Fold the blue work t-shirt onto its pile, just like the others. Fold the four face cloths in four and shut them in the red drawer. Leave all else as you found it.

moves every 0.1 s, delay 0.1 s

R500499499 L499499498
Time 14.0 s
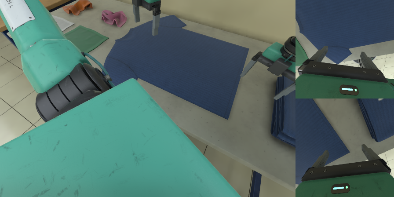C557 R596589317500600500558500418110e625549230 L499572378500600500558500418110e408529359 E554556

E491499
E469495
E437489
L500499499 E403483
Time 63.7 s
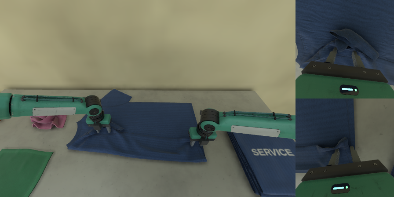C546 R564666325501600500600499498040e642579287 L438666347500600500600500498059e369569305 E500546

R503499515500500500505e496498506 L498499528500500500510
R503499516e497499505 L498498528
R503499517501500500505e496501505 L497498528501500500510
R502499517e494501507 L498499527
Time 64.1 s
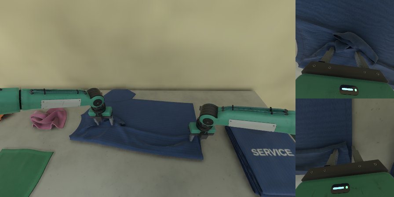C546 R565666331501600499600499498045e641579289 L438666358500600499600500498070e372569308 E500546

R502498519 L498498526501500500493
R501496522 L499495524
R501494524500500500497 L499492523500500500490
R501489527 L499488522
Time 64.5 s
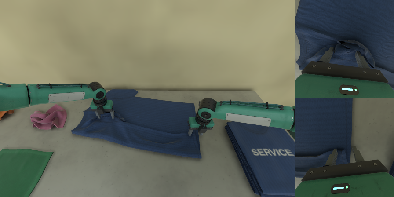C546 R566665340500600500600500498050e638578292 L437665370500600500600500498064e378570312 E500546

R501483529 L499483521500500500494
R501478532 L499478520
R500475534500500500497e488488516 L500475519501500500492
R500473536 L500473519e509488507
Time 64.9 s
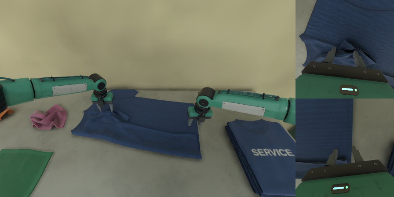C546 R566658353500600500600500498044e634575297 L437658379500600500600500498050e381568314 E500546

R500472535 L500472517
R500481522 L499481510
R500492508
hold
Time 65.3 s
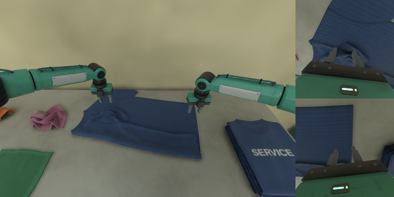C546 R566649365500600499600500498044e631572301 L437649385500600500600500498050e382564315 E500546

hold
hold
hold
R500500499
hold
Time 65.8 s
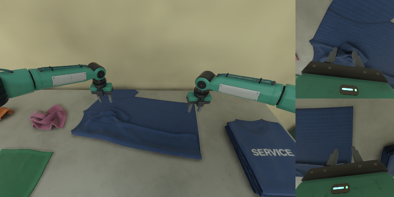C546 R566649365500600499600500498044e631572301 L437649385500600501600500498050e382564315 E500546

hold
hold
R477499495501501500504 L499499502500500500504
R454499491501501500508 L498499505500501500508
R443499489500501500500 L497499507500502500500
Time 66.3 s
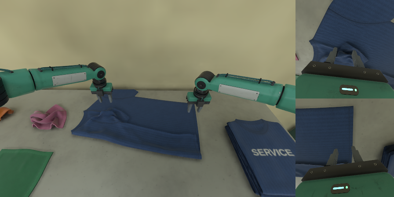C546 R560649364500600500600500497052e626573305 L436649386500600500600500498058e382564316 E500546

R444499489500502500505e468504524 L497500506500502500503
R447499490500502500500e467502523 L498500506500502500500
R449498490500502500504 L498499505500502500504
R450499490 L498499505500502500500
